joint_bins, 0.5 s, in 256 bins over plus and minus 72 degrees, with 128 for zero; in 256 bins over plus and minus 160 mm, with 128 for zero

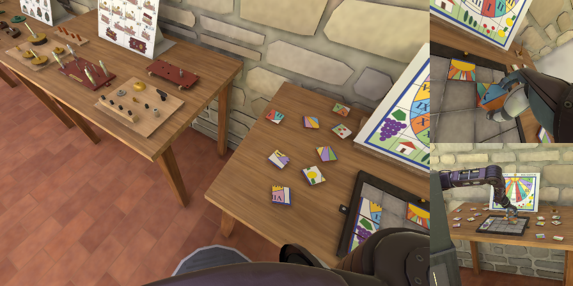R joints 76 137 -122 111 30 -38 97, 47 -597 908, 0 0 -100, 15 -99 0, 52, tips 13 5 105, 20 69 105, 5 70 105, -8 36 48, -18 34 43. Torso joints 721. Base. Camera 118 -17 1430, 55 -11 -83, -19 -98 0

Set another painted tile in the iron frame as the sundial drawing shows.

125 124 128 138 116 139 116 117 128 128 128 128 128 128 128 128 128 128 128 128 128 128 128 128 128 128 128
